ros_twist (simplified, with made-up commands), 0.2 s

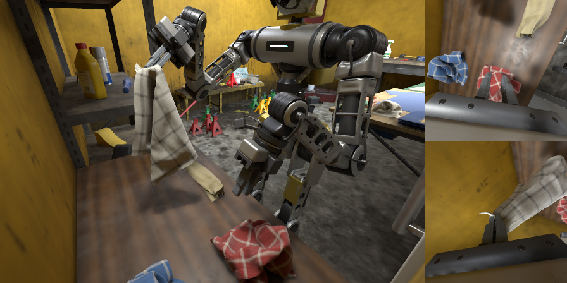R 547 5 1206, 78 39 -50, -59 18 -79, 3. L 438 234 946, 41 -12 -90, -91 -5 -41, 22. Base. Camera 686 518 1269, -45 -76 -46, -85 52 -2

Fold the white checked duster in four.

right_twist: {linear: {x: 0.000, y: 0.000, z: 0.000}, angular: {x: 0.00, y: 0.00, z: 0.00}}
right_gripper: {position: 0.000}
left_twist: {linear: {x: 0.000, y: 0.000, z: 0.000}, angular: {x: 0.00, y: 0.00, z: 0.00}}
left_gripper: {position: 0.022}
cmd_vel: {linear: {x: 0.000, y: 0.000}, angular: {z: 0.00}}
